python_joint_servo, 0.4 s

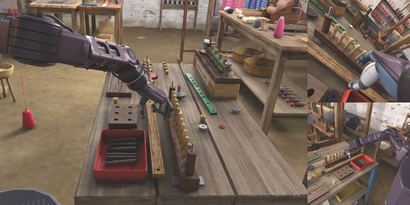R joints 103 64 -122 104 -128 54 -103, 533 -323 73, 0 0 -100, 94 -34 0, 53, tips 13 7 104, 20 72 105, 5 72 105, -8 34 56, -18 33 50. Torso joints 611. Base. Camera 218 -1013 482, 37 82 -43, 92 -39 5
arm.servo_j([1.800, 1.116, -2.126, 1.814, -2.236, 0.951, -1.797])
arm.gripper.move(0.053)
arm.move_thumb(0.013, 0.007, 0.104)
arm.move_index(0.020, 0.072, 0.105)
arm.move_middle(0.005, 0.072, 0.105)
arm.move_ring(-0.008, 0.034, 0.056)
arm.move_little(-0.018, 0.033, 0.050)
torso.move(0.611)
base.move(0.000, 0.000, 0.000)

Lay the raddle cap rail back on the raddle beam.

arm.servo_j([1.767, 1.112, -2.130, 1.801, -2.265, 0.919, -1.781])
arm.gripper.move(0.046)
arm.move_thumb(0.013, 0.013, 0.104)
arm.move_index(0.020, 0.067, 0.105)
arm.move_middle(0.005, 0.067, 0.105)
